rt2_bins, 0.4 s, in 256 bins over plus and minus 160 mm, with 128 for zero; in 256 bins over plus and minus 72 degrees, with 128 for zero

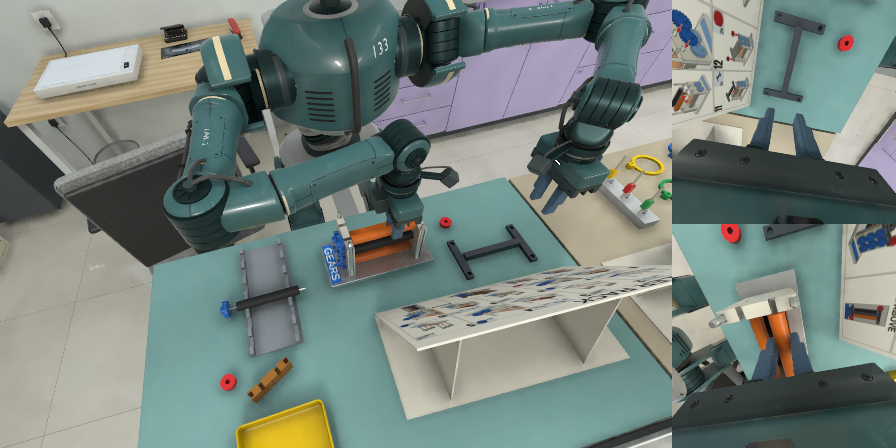R 341 7 118, 0 0 -100, 100 -6 0, 19. L 411 280 156, 0 1 -100, -100 7 0, 27. Base. Camera 690 -193 661, -59 14 -80, 32 95 -7

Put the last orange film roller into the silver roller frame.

0 128 128 128 128 128 128 177 128 128 128 128 128 128 192 128 128 128
